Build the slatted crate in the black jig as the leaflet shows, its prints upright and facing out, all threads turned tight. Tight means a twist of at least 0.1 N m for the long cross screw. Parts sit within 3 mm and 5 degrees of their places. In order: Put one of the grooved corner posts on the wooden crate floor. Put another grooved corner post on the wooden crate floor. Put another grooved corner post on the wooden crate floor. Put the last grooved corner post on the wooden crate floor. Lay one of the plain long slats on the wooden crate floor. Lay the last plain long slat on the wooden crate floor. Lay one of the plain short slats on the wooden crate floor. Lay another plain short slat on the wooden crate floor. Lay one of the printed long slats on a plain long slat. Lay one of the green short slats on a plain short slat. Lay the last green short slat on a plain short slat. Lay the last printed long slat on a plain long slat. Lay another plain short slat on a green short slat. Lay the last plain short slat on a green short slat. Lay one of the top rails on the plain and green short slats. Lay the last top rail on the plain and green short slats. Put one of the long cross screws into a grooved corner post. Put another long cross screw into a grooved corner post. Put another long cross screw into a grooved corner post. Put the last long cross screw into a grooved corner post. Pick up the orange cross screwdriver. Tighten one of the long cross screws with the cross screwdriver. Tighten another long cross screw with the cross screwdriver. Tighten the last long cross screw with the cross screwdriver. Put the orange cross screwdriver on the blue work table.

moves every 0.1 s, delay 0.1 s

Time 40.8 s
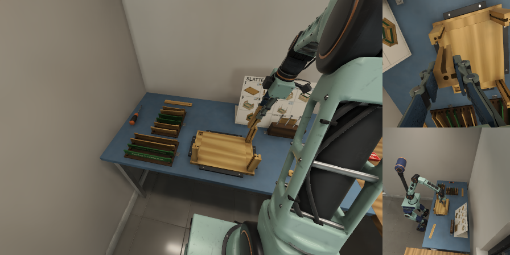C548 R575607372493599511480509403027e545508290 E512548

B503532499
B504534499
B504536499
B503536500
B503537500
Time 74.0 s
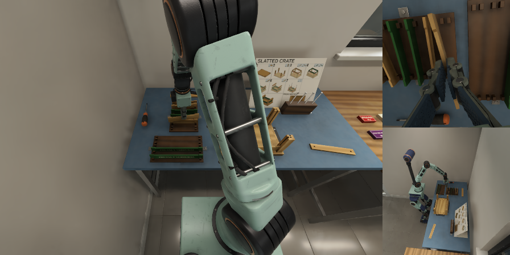C552 R490638378498600510523510403005e506514304 E500553

R535469491497465499500
R540475490497465498500
R544482490498465498500
R546487489498465498500
R547492489499465498500
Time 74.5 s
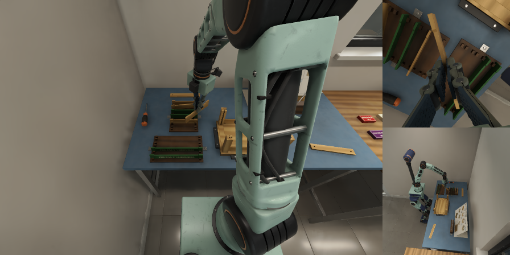C552 R509622374496600504577505437005e521506296 E500553

R547495488499465497500
R548498488499468497500
R547502488499472497500
R539508491500481498500
R529512493500490499500
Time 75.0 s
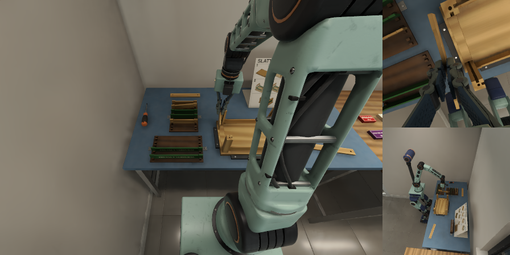C552 R535619367499600501600501492005e531504292 E500553

R515514497500496499500
R505514499
R500509500
hold
hold
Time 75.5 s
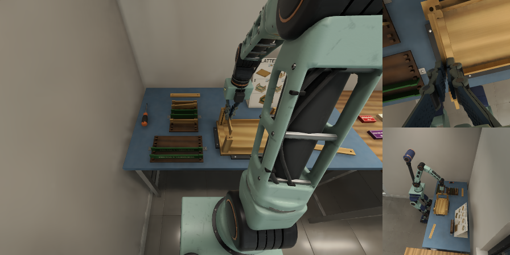C552 R543626366500600501600500501005e533505294 E500553

R499502500
R499505500501500501500
R499506500
R500506500
R500510500
